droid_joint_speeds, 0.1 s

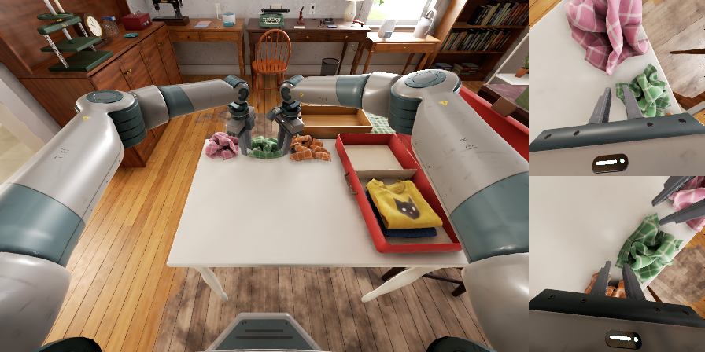R joints 94 13 -111 62 -77 68 -73, 766 -75 46, 7 7 -100, 87 48 9, 28. L joints 88 14 -99 61 92 -76 -68, 766 73 46, 7 -6 -100, 90 -43 9, 27. Torso joints 643. Base. Head 0 48. Camera 136 0 586, 67 0 -75, 0 -100 0

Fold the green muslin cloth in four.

[-0.01, 0.01, -0.04, 0.02, 0.01, -0.03, 0.57, 0.78, -0.04, 0.03, 0.01, 0.05, -0.02, 0.05, -0.10, 0.79, 0.000, 0.000, 0.000, 0.00, 0.00, 0.00]
